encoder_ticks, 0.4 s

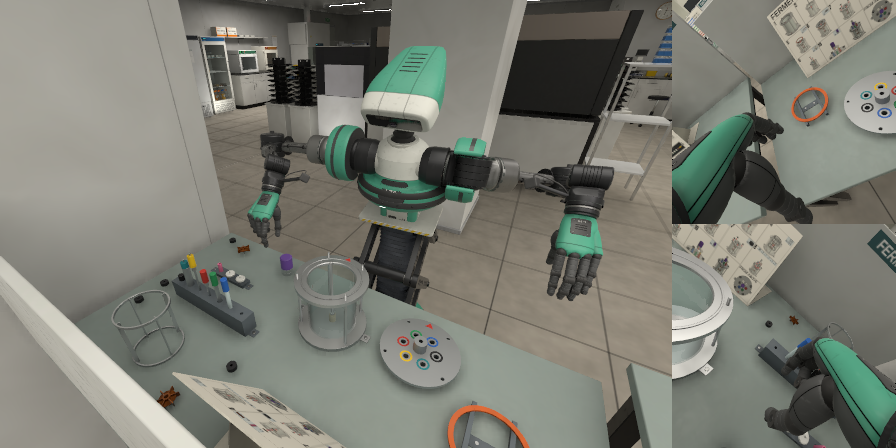R joints -41 87 57 137 69 -65 45, 431 -269 206, 2 5 -100, 100 9 2, 31, tips 15 15 125, 15 77 126, 6 44 74, -10 40 66, -22 39 59. L joints 116 122 -84 132 91 -75 10, 340 440 263, 0 -1 -100, -100 0 0, 96, tips 15 12 123, 21 -106 124, 4 -106 125, -13 -107 122, -28 -104 102. Torso joints 215. Base. Camera 1018 256 703, -76 -40 -51, -46 89 -1
1578,3042,2695,3610,2838,1307,2564,31,15,15,125,15,77,126,6,44,74,-10,40,66,-22,39,59,3369,3435,1096,3547,3083,1196,2166,96,15,12,123,21,-106,124,4,-106,125,-13,-107,122,-28,-104,102,215,0,0,2048

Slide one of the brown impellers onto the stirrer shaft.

1517,2799,2756,3566,2903,1310,2213,29,15,16,124,15,78,126,6,44,74,-10,40,66,-21,39,59,3368,3435,1096,3548,3082,1196,2166,96,15,12,123,21,-106,124,4,-106,125,-13,-107,122,-28,-104,102,215,0,0,2048
